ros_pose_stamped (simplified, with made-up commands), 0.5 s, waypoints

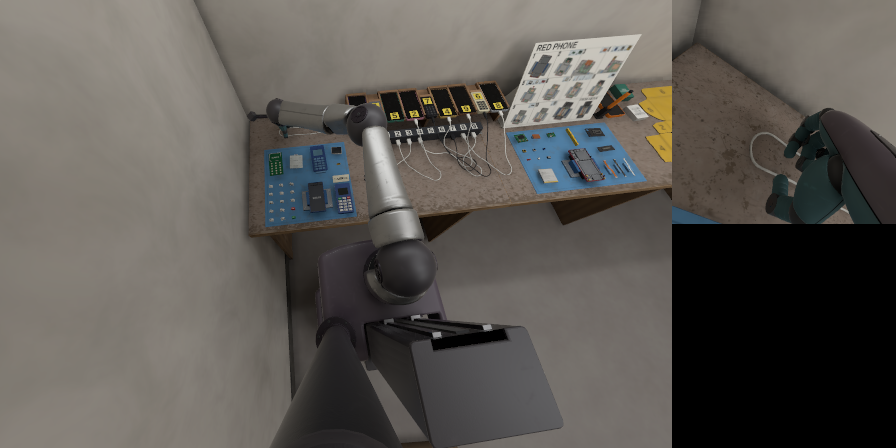R 745 265 28, 0 0 -100, 100 -7 0, 10, tips 18 29 107, 17 65 108, 6 43 74, -10 40 66, -21 39 59. Base. Camera -1 148 793, 36 -5 -93, -13 -99 0
pose: {position: {x: 0.7453, y: 0.2647, z: 0.0276}, orientation: {x: 0.731, y: 0.682, z: 0.000, w: 0.000}}
gripper: {position: 0.0100}
thumb: {thumb_x: 0.0175, thumb_y: 0.0290, thumb_z: 0.1067}
index: {index_x: 0.0175, index_y: 0.0648, index_z: 0.1079}
middle: {middle_x: 0.0059, middle_y: 0.0432, middle_z: 0.0740}
ring: {ring_x: -0.0097, ring_y: 0.0398, ring_z: 0.0658}
little: {little_x: -0.0213, little_y: 0.0392, little_z: 0.0593}
base: {forward: 0.0000, left: 0.0000, turn_left: 0.000}

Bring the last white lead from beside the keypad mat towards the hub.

pose: {position: {x: 0.7478, y: 0.2758, z: 0.0019}, orientation: {x: 0.732, y: 0.682, z: 0.001, w: 0.001}}
gripper: {position: 0.0097}
thumb: {thumb_x: 0.0175, thumb_y: 0.0291, thumb_z: 0.1067}
index: {index_x: 0.0173, index_y: 0.0644, index_z: 0.1078}
middle: {middle_x: 0.0059, middle_y: 0.0433, middle_z: 0.0742}
ring: {ring_x: -0.0099, ring_y: 0.0397, ring_z: 0.0651}
little: {little_x: -0.0209, little_y: 0.0388, little_z: 0.0590}
base: {forward: 0.0000, left: -0.0002, turn_left: 0.000}
